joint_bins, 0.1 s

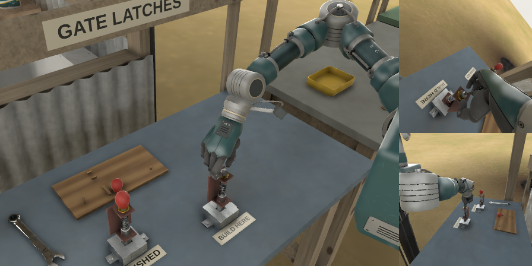R joints 105 38 -112 115 112 -39 -26, 421 32 158, 0 0 -100, -1 100 0, 18, tips 17 24 107, 17 69 108, 7 44 74, -10 40 66, -21 39 59. Torso joints 724. Base. Camera 102 683 837, 41 -68 -61, -84 -55 5

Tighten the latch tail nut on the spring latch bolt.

119 120 139 113 145 101 85 47 128 128 128 128 128 128 128 128 128 128 128 128 128 128 128 128 128 128 128
